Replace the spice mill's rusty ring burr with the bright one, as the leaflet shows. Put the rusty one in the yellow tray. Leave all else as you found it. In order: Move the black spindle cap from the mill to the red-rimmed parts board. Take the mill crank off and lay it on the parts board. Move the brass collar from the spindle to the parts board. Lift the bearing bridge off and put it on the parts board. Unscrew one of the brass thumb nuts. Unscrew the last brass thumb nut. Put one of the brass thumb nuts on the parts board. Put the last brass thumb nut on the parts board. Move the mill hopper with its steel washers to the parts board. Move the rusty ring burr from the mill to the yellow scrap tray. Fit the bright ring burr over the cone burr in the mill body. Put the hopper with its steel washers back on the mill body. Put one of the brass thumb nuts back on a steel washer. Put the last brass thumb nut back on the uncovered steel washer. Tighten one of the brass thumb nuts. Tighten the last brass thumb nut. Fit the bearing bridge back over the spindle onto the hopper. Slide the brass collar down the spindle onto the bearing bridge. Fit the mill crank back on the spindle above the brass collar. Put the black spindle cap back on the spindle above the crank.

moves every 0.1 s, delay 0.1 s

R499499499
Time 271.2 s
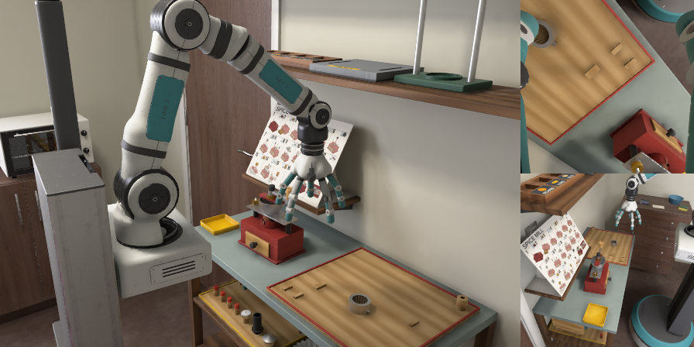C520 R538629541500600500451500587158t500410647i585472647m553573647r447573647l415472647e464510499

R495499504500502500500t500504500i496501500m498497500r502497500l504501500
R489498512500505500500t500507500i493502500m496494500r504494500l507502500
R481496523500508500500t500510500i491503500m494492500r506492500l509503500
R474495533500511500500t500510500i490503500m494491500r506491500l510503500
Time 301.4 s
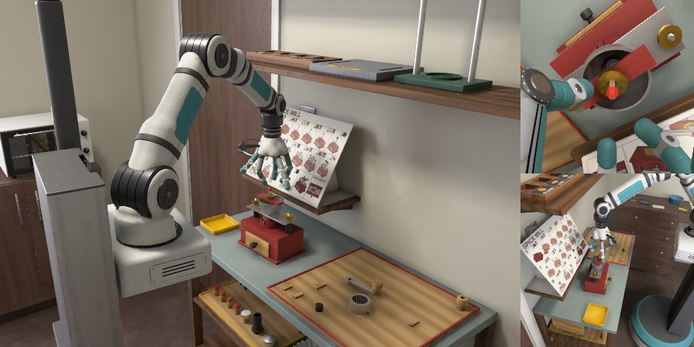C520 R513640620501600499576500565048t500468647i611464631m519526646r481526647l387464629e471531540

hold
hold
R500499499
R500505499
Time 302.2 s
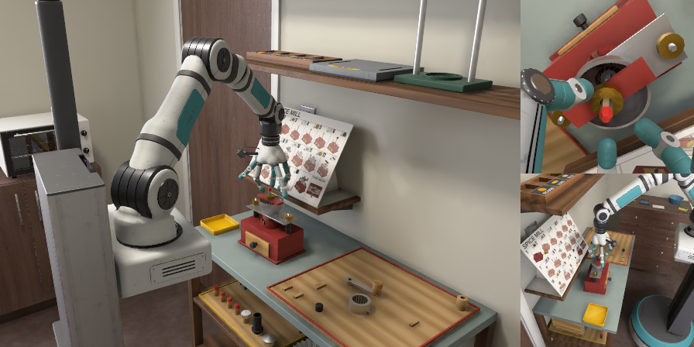C520 R513647620500600500576500565048t500468647i611464631m519526646r481526647l387464629e472533542

R500511498
R500506499
hold
hold
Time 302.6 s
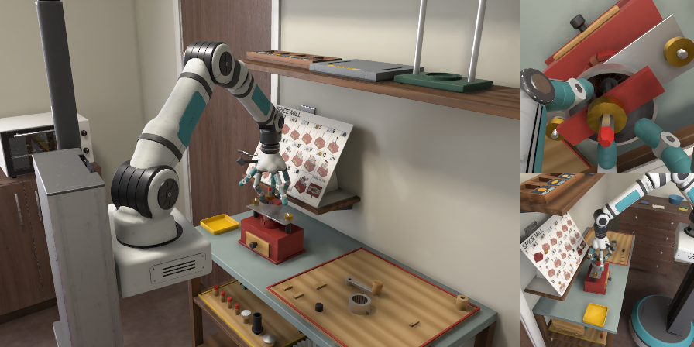C520 R513653620500600500576500565048t500468647i611464631m519526646r481526647l387464629e473535544

R499499498
hold
Rt500504500i501500499m498498500r502497500
Rt500506500m496495500r504494500
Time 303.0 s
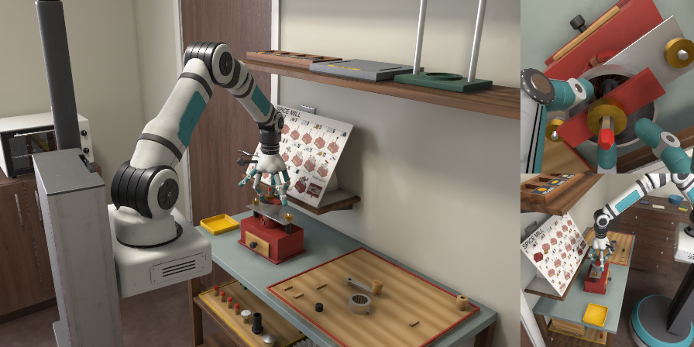C520 R512653620500600500576500565048t500468647i611464631m519526646r481526647l387464629e473535544

Rm494492500r504494500
Rt500506500i502499498m497496500r503496500
Rt500505500m497496500r504496500
Rt500503499m499499499r502498499l501500500
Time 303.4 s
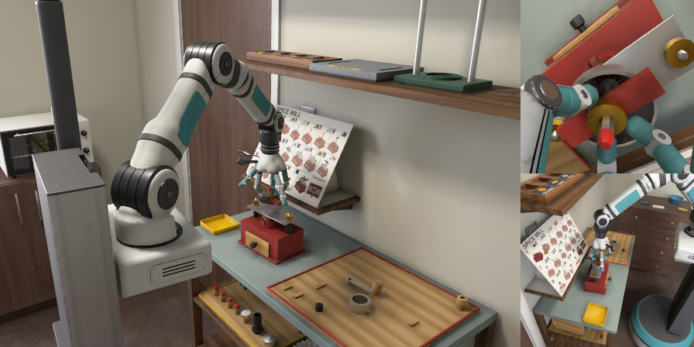C520 R512653620500600500576500565034t500475647i611464631m515520647r485520647l387464629e473535544

Rt500509495i500500499m495493496r506493496l503501503
Rt500515492i496501503m492489494r508488493l506502505
R500496499t500516491i493502506m492488493r509487492l506502505
R500491499t500513494i494502505m493491495r507489494l506502505
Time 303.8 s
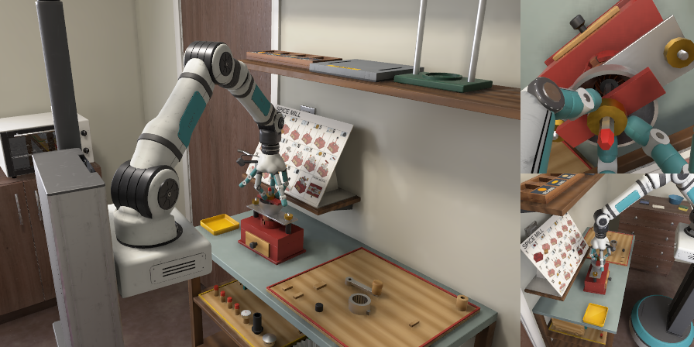C520 R512653620500600500576500565029t500478646i607465635m513518645r487519646l390465632e473535544

R500484498i496501503l506502505
R500478498i497501502l506502505
R500475499t500514492r508488493l506502504
R499477499t500516491m491489494r509487492l507502504
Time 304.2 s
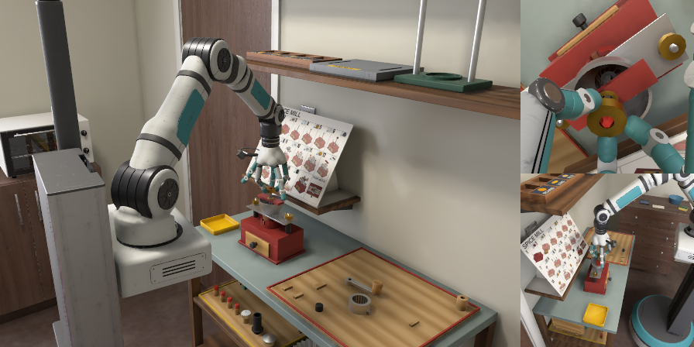C520 R513646620500600500576500565029t500478646i599467640m513518645r487518646l397467638e472533542

R499484499t500518490i501500499m490488493r510486491l507502504
R499492498t500518489m490487491r511485490l507502504
Rl507502504
Rt500517490m490487492l506502503
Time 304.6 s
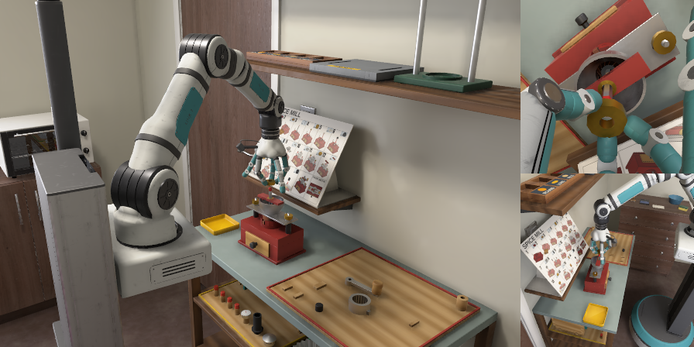C520 R512640620500600500576500565028t500479645i595469643m513518645r487518646l406470643e471530540

hold
hold
hold
R500498498
hold
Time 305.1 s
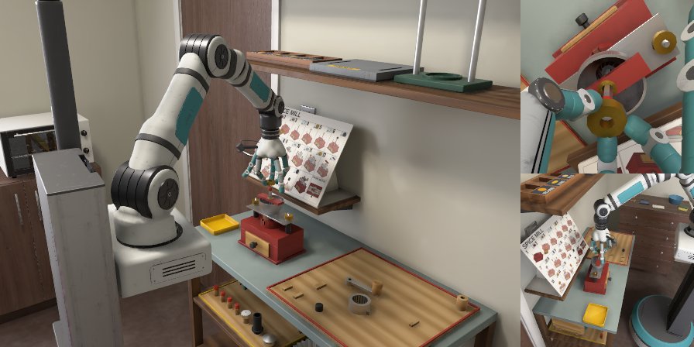C520 R512640620500600500576500565028t500479645i595469643m513518646r487518646l410471645e471530540

hold
Rm489487491r511484490l501500500
hold
R501499497
R505499488
R511498477
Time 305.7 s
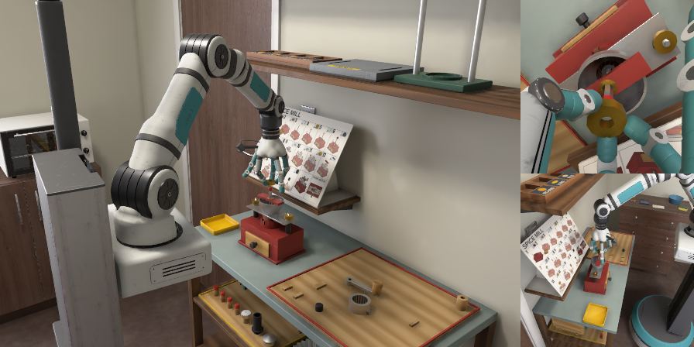C520 R513640619500600500576500565028t500479645i595469643m513518645r486518646l411471645e471529539

R517498465500501499500
R522499456500502500500
R524498453500502500500
R525498453500502500500
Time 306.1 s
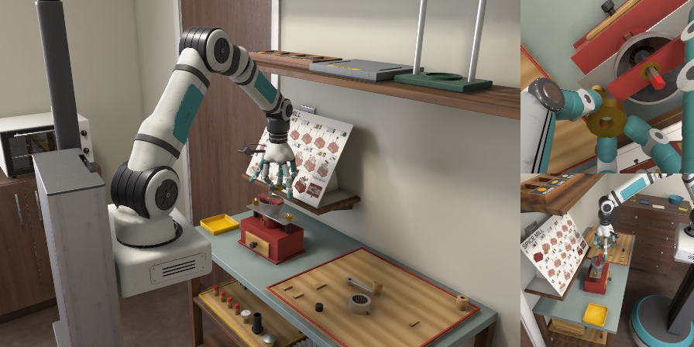C520 R520640606500600500577500564028t500479645i595469643m513518645r486518646l411471645e473525532

R524499453
R524500452499501500500
R524501453499502500500
R524504453500502499500
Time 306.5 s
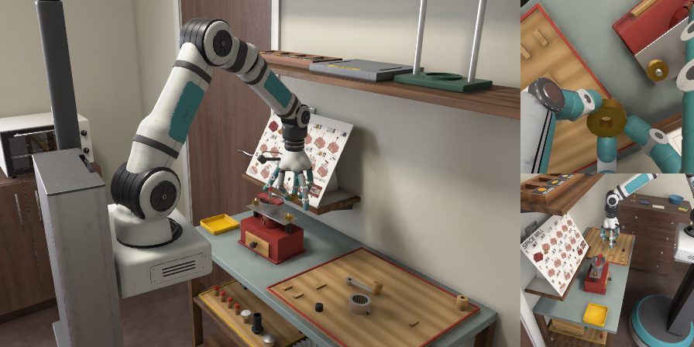C520 R531640586500600500579500562028t500479645i595469643m513518645r486518646l411471645e475521522

R524510454500502499500
R523514455499503500500
R521520457499503500500m488488491
R520526460
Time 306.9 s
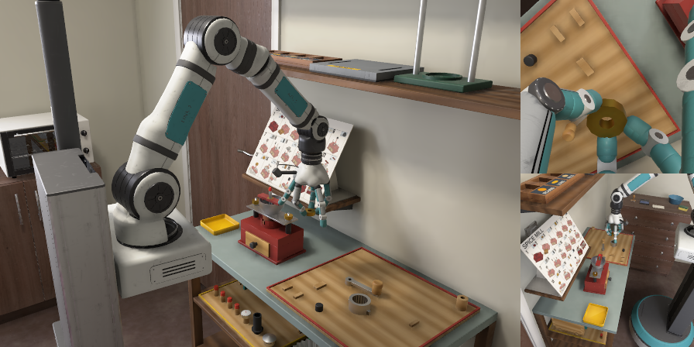C520 R542645566500600500581500559028t500479645i595469643m513518645r486518646l411471645e479520515

R518533465500502499500
R515538470
R511543475500502500500
R509546481500502500500
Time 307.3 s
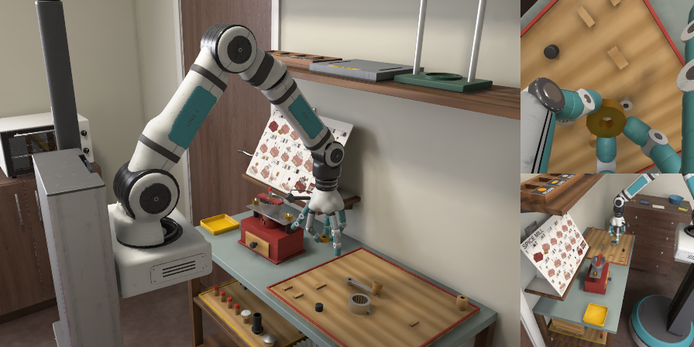C520 R550659551500600500582500557028t500479645i595469643m512518645r486518646l411471645e489524514

R506549486500502499500
R504549490500502499500
R502545495
R500539498500501500500
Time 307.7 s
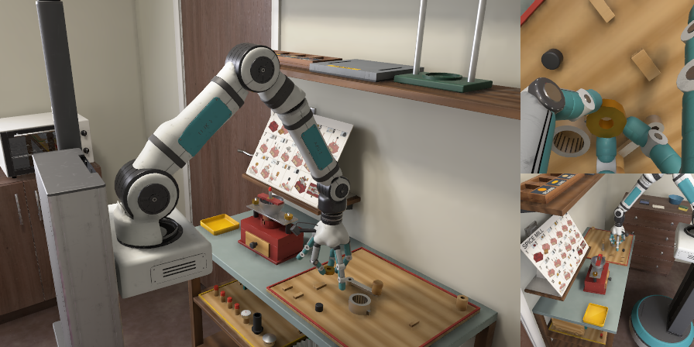C520 R554681544500600500584500554028t500479645i595469643m512518645r486518646l411471645e501536517

R499531499
R499523499m490487492r512484489
R499515499500500499500
R500509499
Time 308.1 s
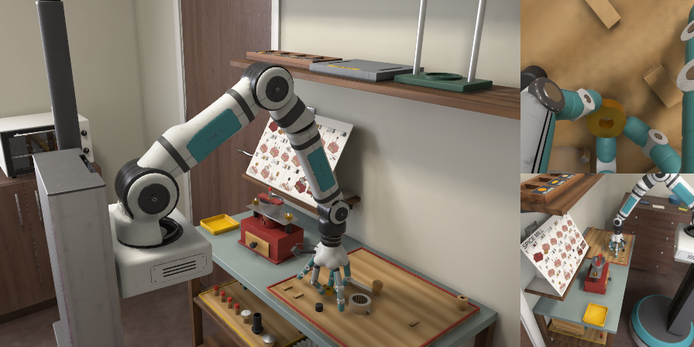C520 R554697544500600500585500553028t500479645i595469643m512518645r486518646l411471645e509547521

R500503499
hold
R499499499
hold
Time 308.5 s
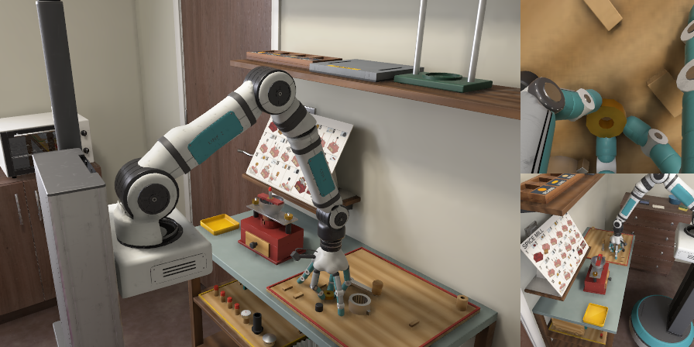C520 R554699544500600500585500553028t500479645i595469643m512518645r486518646l411471645e509547521

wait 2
Rt500509496i502499499m495494496r507492495
Rt500501500i501500500m500499500r500499500
Rt500499500m500501500r500501500
Rm500501500r499501500
Rt500500499
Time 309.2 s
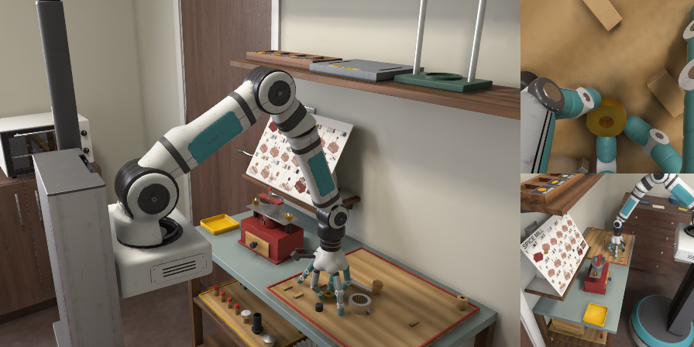C520 R554699544500600500585500553031t500477646i595469643m513519646r485519646l411471645e509547521

Rt500499500i502499499m500501500r499501500l498499499
Rt500496500i504498497m503504500r497504500l496499498
Rt500495500
Ri503499498m502502500
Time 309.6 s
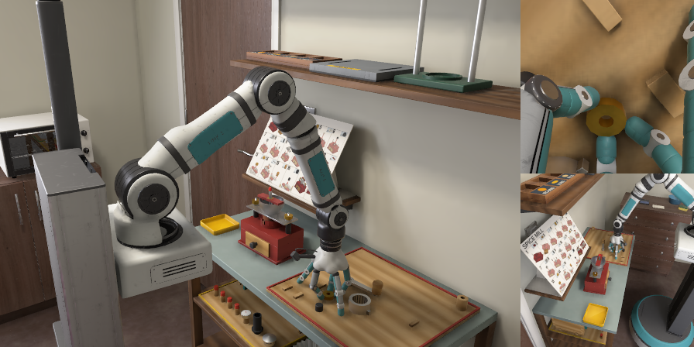C520 R554699544500600500585500553034t500475646i595469643m514520646r484520646l410471644e509547521

Rt500499500i501500500r499501500
R500498499i499501501
Ri501500500
R499498499i506498496l492497496
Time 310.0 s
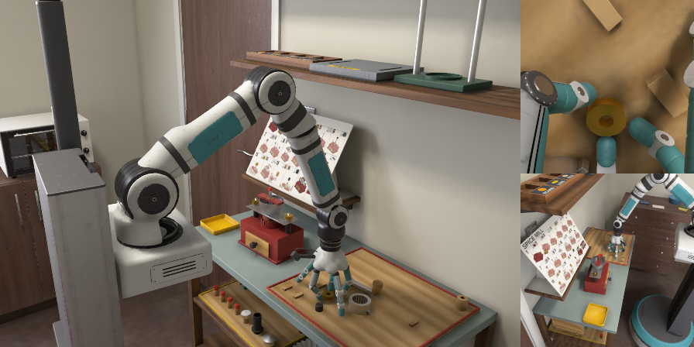C520 R554699544500600500585500553040t500472646i598468641m516522646r482523646l407470643e509547521

R499498499t500499500i506498496m501501500r500501500l486495492
R500492499i510497492m501501501l485495490
R500481499i510497492l488496491
R499468500500499500500t500499501l495499496
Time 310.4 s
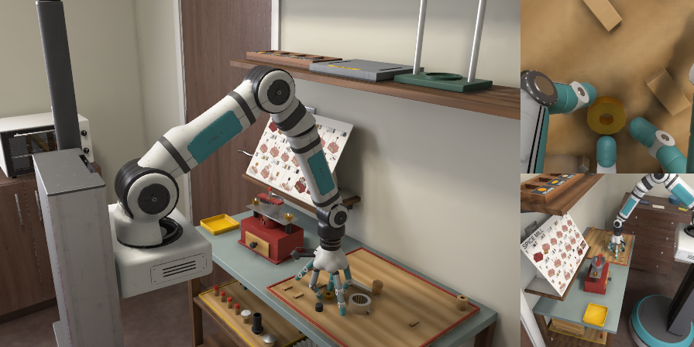C520 R554697544500600500585500553041t500472646i603467638m516523646r482523646l395466636e508546520

R498458501i507498494l493498494
R497451504500498500500l496499496
R495449507i503499497
R492450512500498500500l498499498
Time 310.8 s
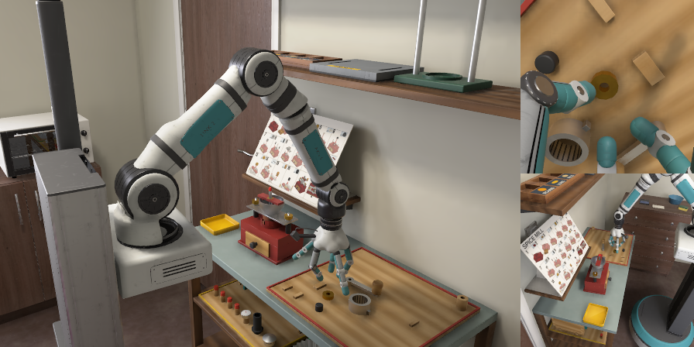C520 R553680545501600500584500555043t500471647i611464631m517524647r482523646l389464631e500535517

R491452516l496499496
R488456521500498501500i502499498l496499496
R485460527l498499498
R483464532500498501500l498499498
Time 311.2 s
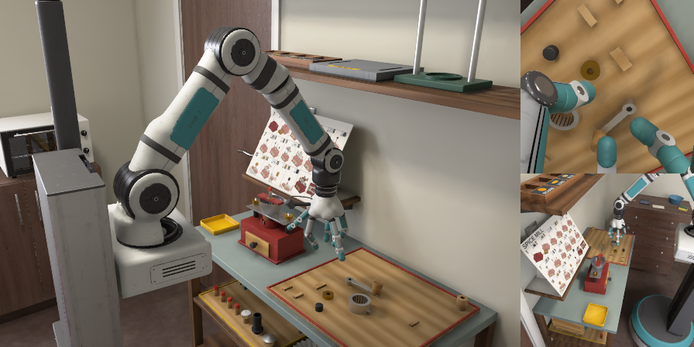C520 R549659552501600500582499557043t500471647i611464631m517524647r482524646l388464630e488524514

R481469535500498500500
R479475539500498500500l499500499
R478481541500497501500
R477486542
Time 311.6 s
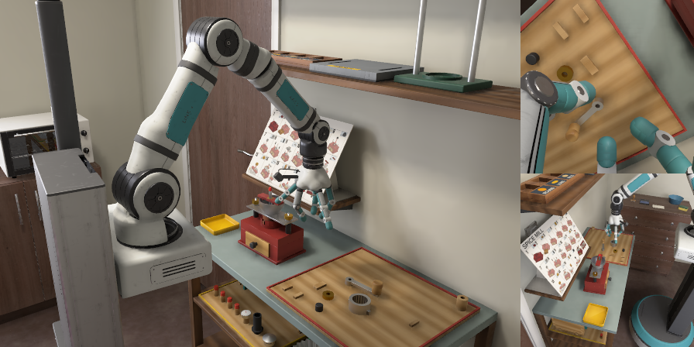C520 R541645569501600499581500559043t500471647i613463629m517524647r482524646l387463629e479520517

R476490543501498500500
R476494544501498500500
R476497544501498500500
R476498544
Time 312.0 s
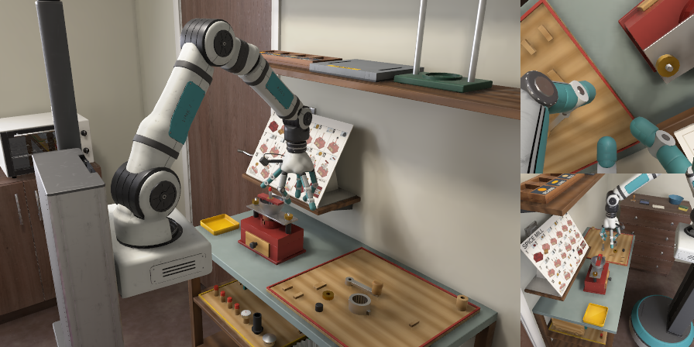C520 R530641588501600499578500562043t500471647i613463629m517524647r482524646l387464629e475522524

R476499544501498501500
R476499544
R476499543501498500500
R480502535
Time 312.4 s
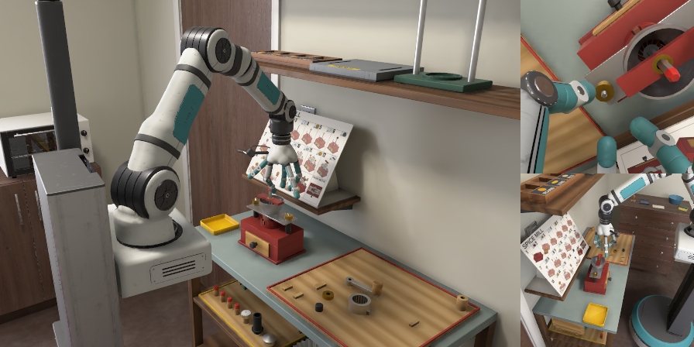C520 R518641611500600500577500564043t500471647i613463629m517524647r482524646l387464629e472528537

R487508523
R494508511
R497503503500499500500
hold
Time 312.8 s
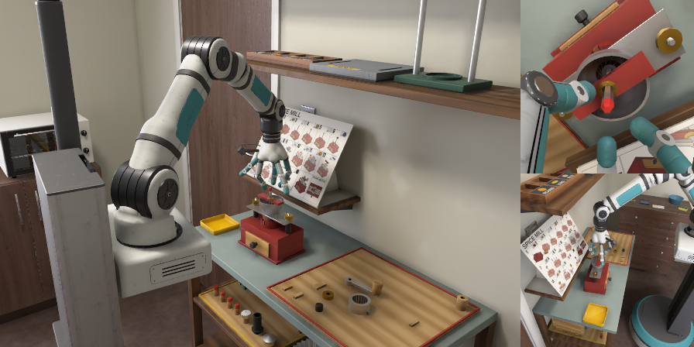C520 R513644621500600500576500565043t500471647i613463629m517524647r482524646l387464629e472532541

R500499498
hold
hold
R499510499
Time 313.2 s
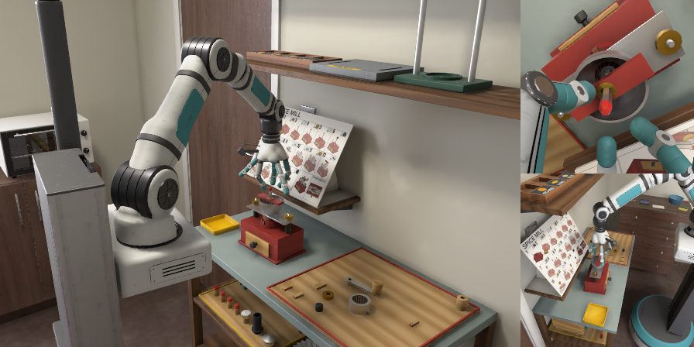C520 R513644621500600499576500566043t500471647i613463629m517524647r482524646l387464629e472532541

R499521498
R500522498
R500517499501500500500
R500513498
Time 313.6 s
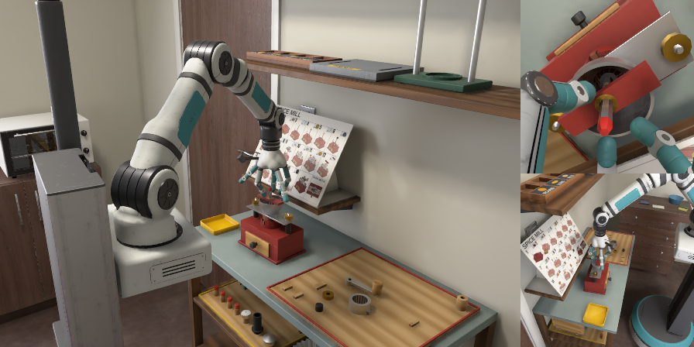C520 R513651621500600499576500566043t500471647i613463629m517524647r482524646l387464629e473535544

R499509498
R499504499
hold
R500499498
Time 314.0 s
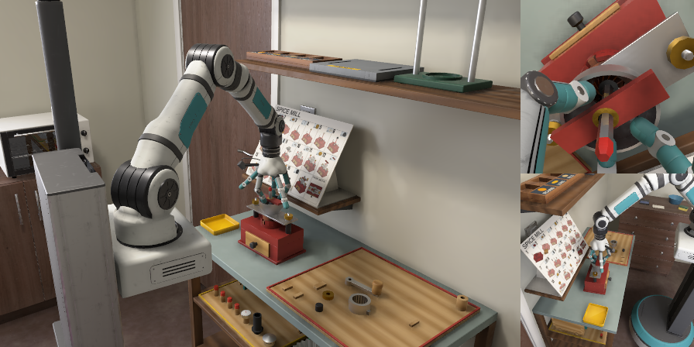C520 R513656621500600500576500565043t500471647i613463629m517524647r482524646l387464629e474537545

hold
Rt500503500m499498500r501500501
Rt500506500m497496500r503497501
Rm497496500r505494501
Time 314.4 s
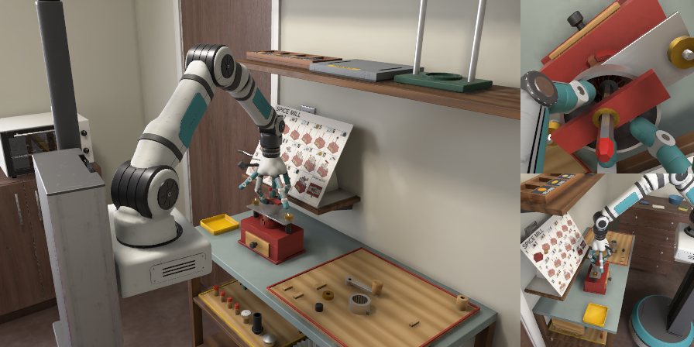C520 R513656621500600500576500565042t500471647i613463629m517523647r482524646l387464629e474536545

Rt500506500m497495500r503495500
Rt500506500m497495500r504495500
Rt500502499m499499499r501498499
Rt500507496i499500501m496495497r505494497l502500502
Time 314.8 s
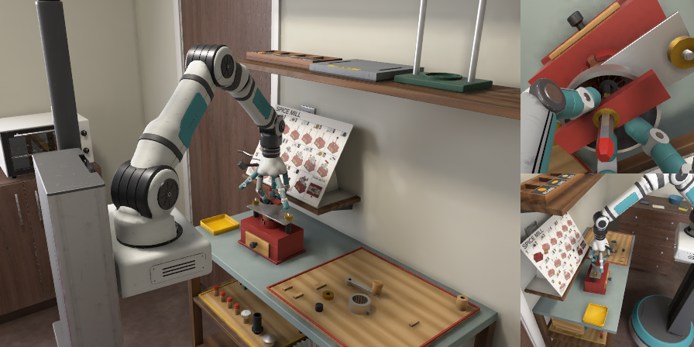C520 R513656621500600500576500565029t500478647i613463629m514518647r486519647l387464629e474536545

Rt500514492i496501503m492490493r508488493l505501505
R499498499t500520488i493502506m490485491r511484490l506502505
R499492499t500520488m491485491l506502505
R500485499t500520488i494502505m494486492r508485491l506502505
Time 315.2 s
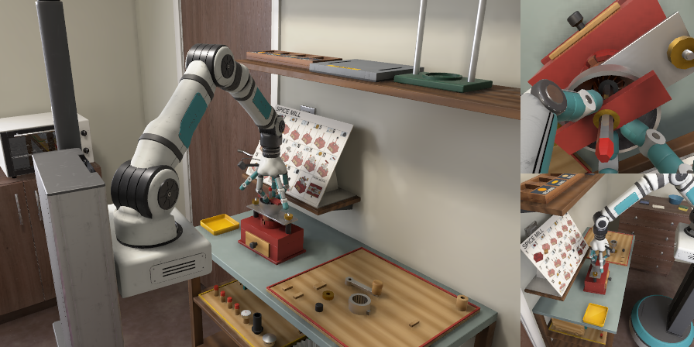C520 R513656621500600500576500565023t500480646i609464632m510517645r490517646l391464633e474536545

R500475498i494502505r506485491l506502505
R500468498i494502505m495485492l506502505
R499468498i494502504r505484491l506502504
R499473499l503501502
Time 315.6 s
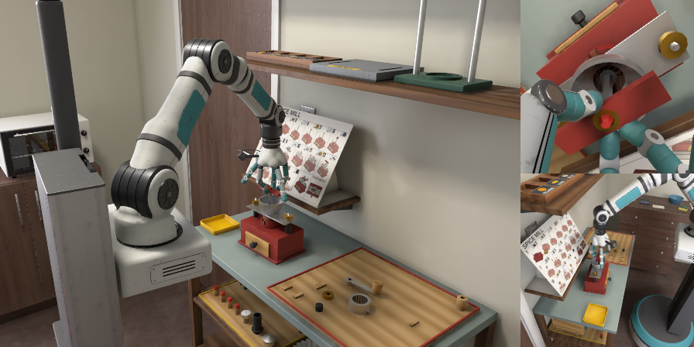C520 R513646621500600500576499566022t500480646i603466638m510516645r491516645l397467638e472533542

R500484499
Ri496501502m496485492l503501502
Ri495502503r504484491
hold
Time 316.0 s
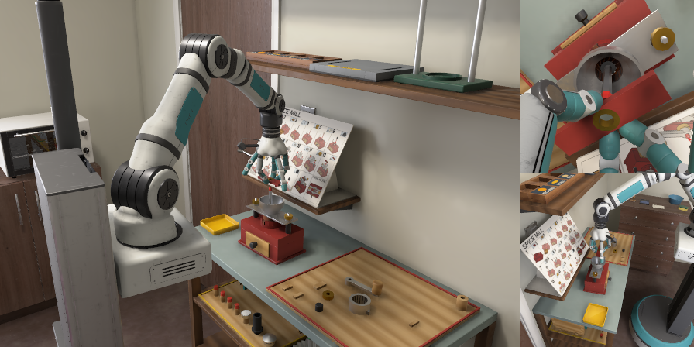C520 R513639621500600500576500566022t500480646i598468641m510516645r491516645l401468640e471530540

R500498497i495502502m497485492
R502493491
R506488483i497501501m497484492r503483491
R513490469i498501501r503483492
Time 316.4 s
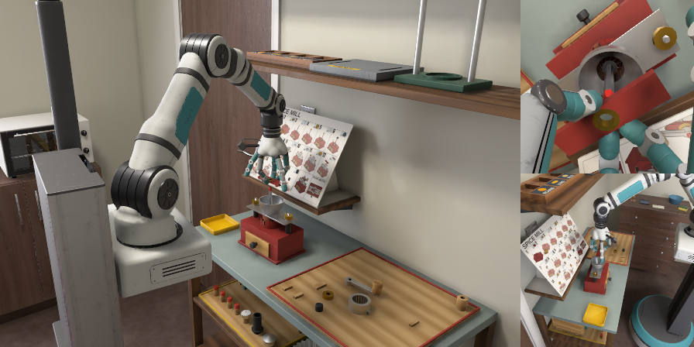C520 R514638619500600500576500566022t500480646i591470644m510516645r491516645l404469642e471529539

R519496456
R521499451
R520499451m498484493r502483492
R520499451
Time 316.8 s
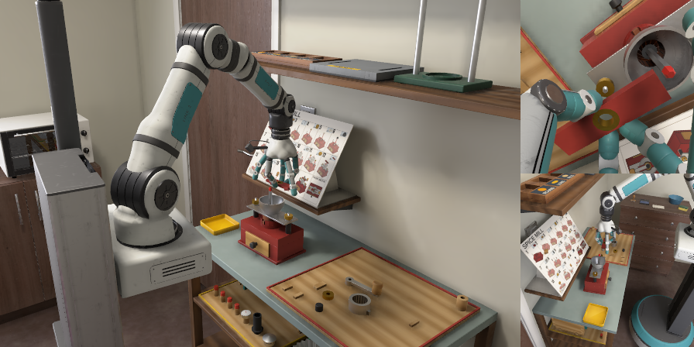C520 R522636603500600501576500565022t500480646i590471645m510516645r490516645l404469642e472523529

R521499451
R521498451
R521498451499501500500
R521499451m499484493r501483492
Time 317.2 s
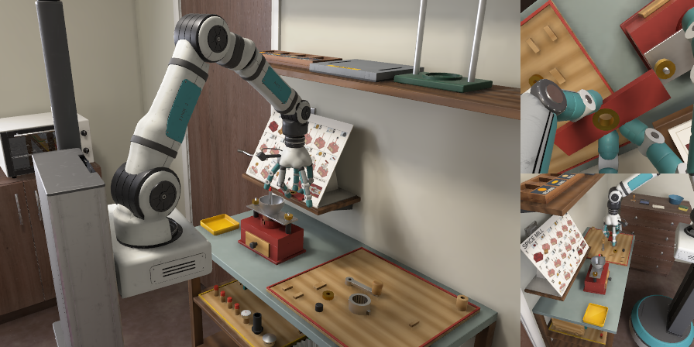C520 R532636579500600501576500565022t500480646i589471645m510516645r490516645l404469642e473517516

R520499451
R520498451
R521499451
R521500451
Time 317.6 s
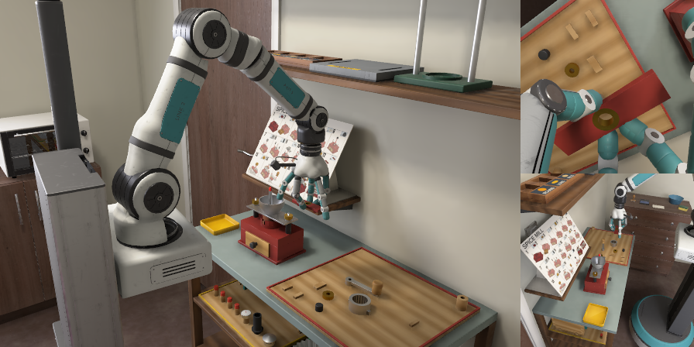C520 R542636558500600500576500565023t500479646i589471645m510515645r490515645l404469642e474515508

R521502451m500484492r500483492
R520505451
R520508452
R520514453t500521487m501484493
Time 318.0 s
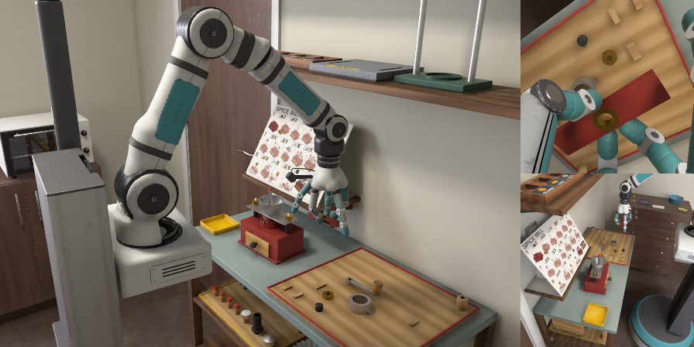C520 R550638539500600500576500565022t500479646i589471645m510515645r489515645l404469642e476515503

R519519455
R518524458
R516530461
R514536466t500522487m502485494r499483493
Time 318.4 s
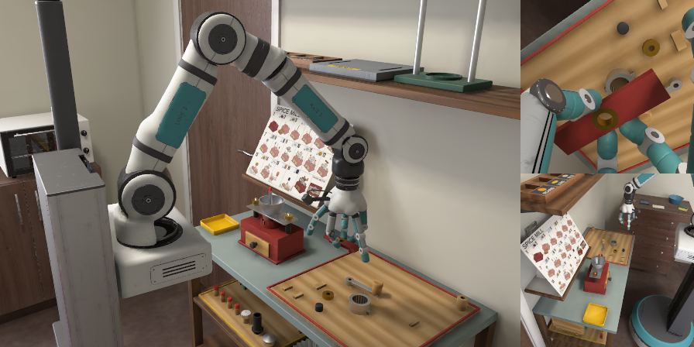C520 R559646520500600500576500565022t500479646i589471645m511515645r489515645l404469642e484518498

R512541472
R509545478500501499500
R506547483
R504549488
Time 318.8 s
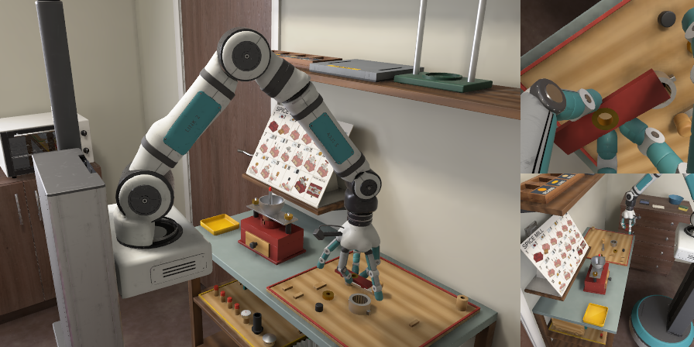C520 R565664507500600500576500565023t500479646i589471645m511515645r489515645l404469642e497526495

R502550492
R500546496
R500539499m503484494r498483493
R499531500
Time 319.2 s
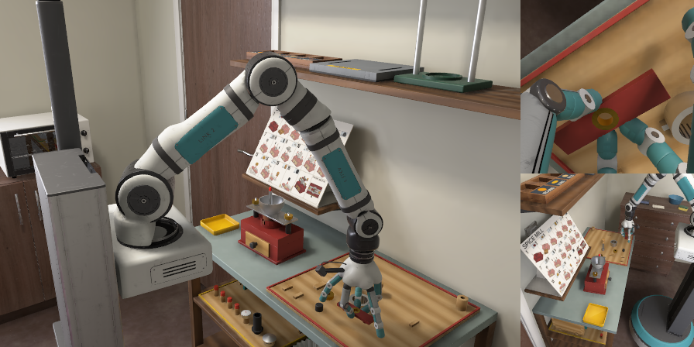C520 R566686503500600500577500564023t500479646i589471645m511515645r489515646l404469642e510539495

R499523500
R499515500
R499509500
R499504500500500500500
